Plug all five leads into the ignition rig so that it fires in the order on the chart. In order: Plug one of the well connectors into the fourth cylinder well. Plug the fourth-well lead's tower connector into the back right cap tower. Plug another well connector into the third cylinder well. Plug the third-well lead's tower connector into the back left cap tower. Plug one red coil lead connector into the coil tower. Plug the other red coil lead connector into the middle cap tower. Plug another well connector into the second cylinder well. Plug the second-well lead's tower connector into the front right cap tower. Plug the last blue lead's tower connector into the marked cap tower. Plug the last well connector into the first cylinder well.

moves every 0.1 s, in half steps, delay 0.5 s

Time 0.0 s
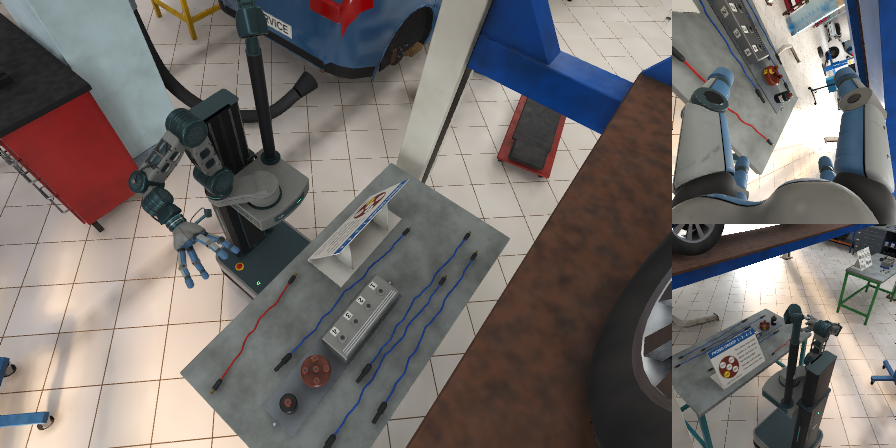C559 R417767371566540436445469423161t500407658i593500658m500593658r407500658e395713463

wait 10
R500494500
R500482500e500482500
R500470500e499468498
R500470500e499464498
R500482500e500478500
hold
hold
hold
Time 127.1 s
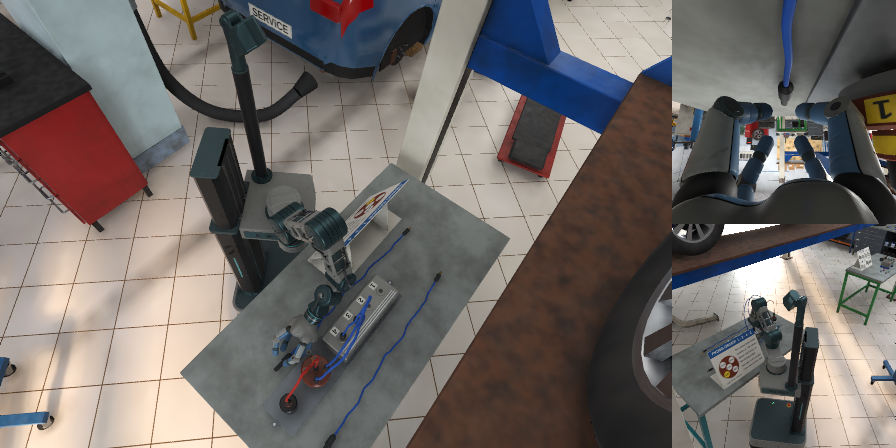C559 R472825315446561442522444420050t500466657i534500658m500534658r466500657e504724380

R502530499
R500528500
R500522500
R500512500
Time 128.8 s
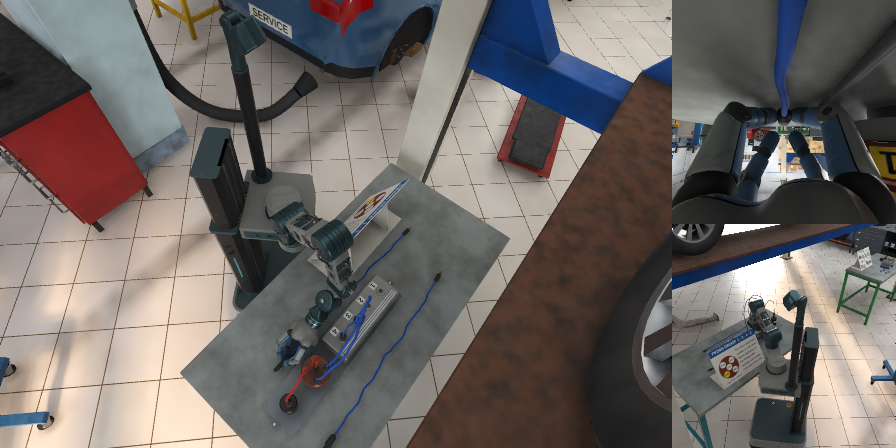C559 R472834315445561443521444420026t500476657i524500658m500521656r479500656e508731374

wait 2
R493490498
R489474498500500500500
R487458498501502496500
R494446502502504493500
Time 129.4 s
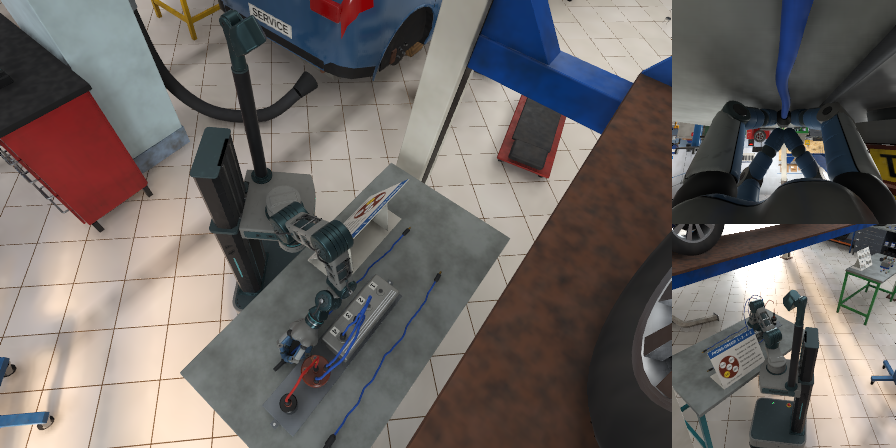C559 R472835315446562443520444420013t500477656i522500656m500509649r491500649e508732374

R508434510502506489500
R526428518503508480500e441436568
R539432531506512470500e434440577
R544442540509514465500e434448577
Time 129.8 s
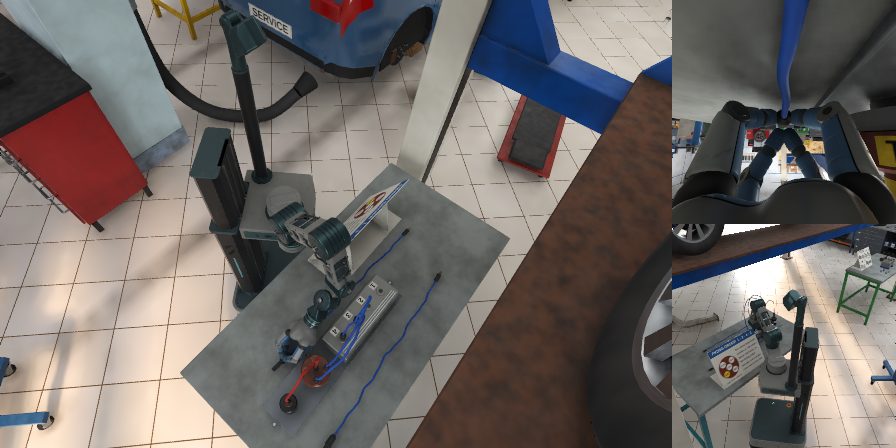C559 R471832315446562443520444420013t500477656i522500656m500509649r491500649e506730375

R547468547510516458500
R545494554514520455500
R537508557515522452500
R540514558515520452500
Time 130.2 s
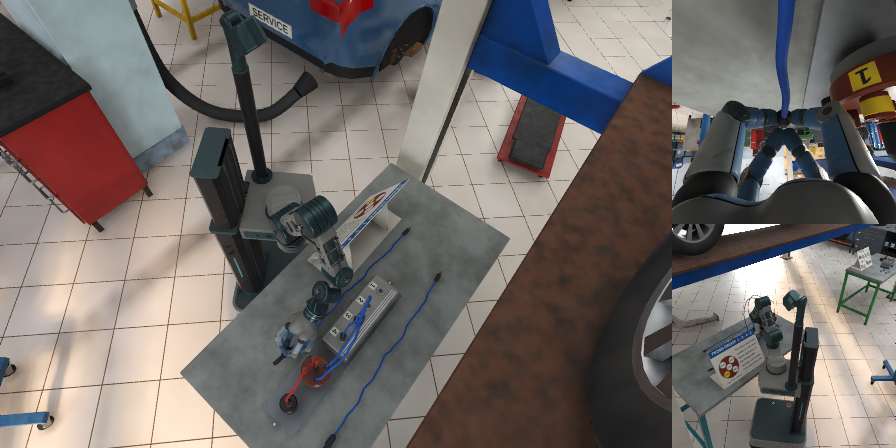C559 R474818318452569447510444418012t500477656i522500656m500509649r491500649e496717385

R537514561515520454500
R537512561517520453500
R537508563519518453500
R536504564519518453500
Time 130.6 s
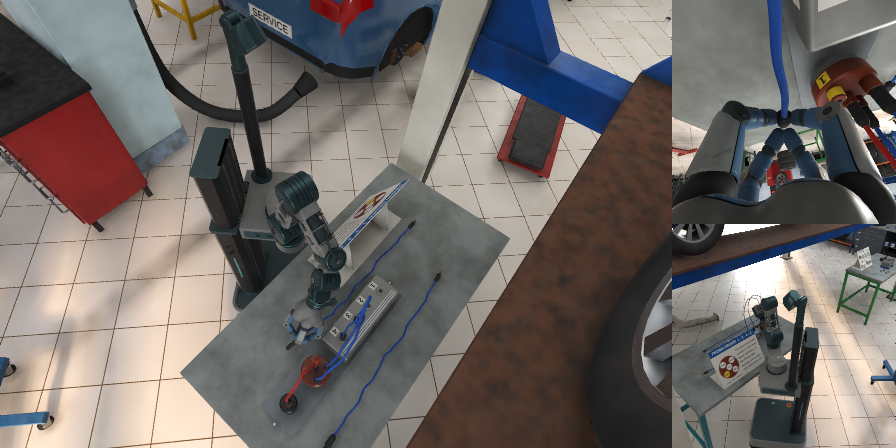C559 R484813329469585458483451414012t500477656i522500656m500509649r491500649e483709400

R537496563519516453500e442500529
R542490564520514455500i462499473r520500485e427500516
R544480563522514456500e429500510
R549472561522512456500e441500508
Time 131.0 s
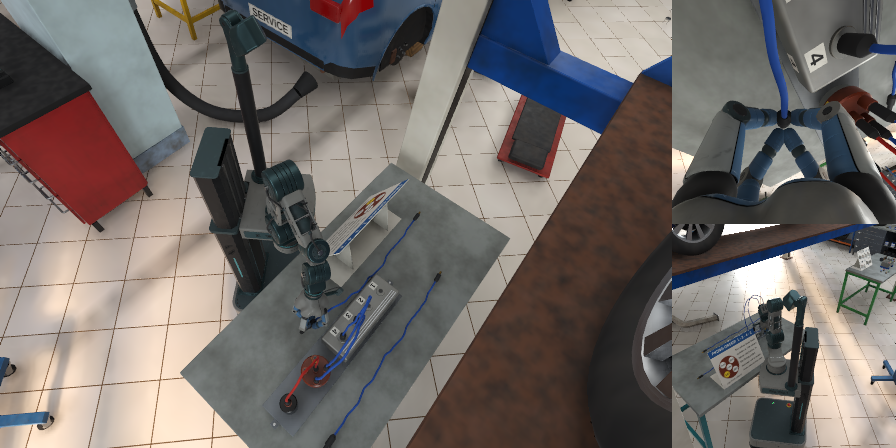C559 R492816342494595470457471414012t500477656i522500656m500509649r491500649e473707408

R560466555523510458500e453500500
R568462548523506462500e466500487
R582464532521504465500e487500469
R597470516519504470500e510502452
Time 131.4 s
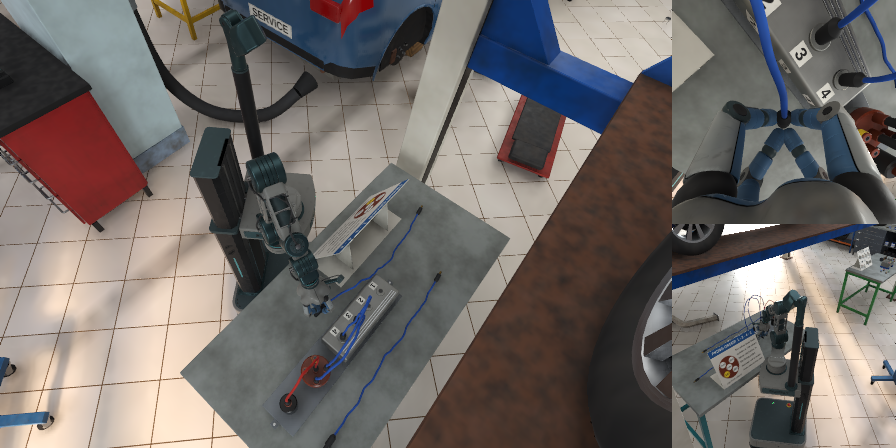C559 R501815355522596482443498418012t500477656i522500656m500509649r491500649e461706415

R608484493513502478500e539506442
R606494477508500487500e558510437
R590500468506500492500
R563504467504500492500
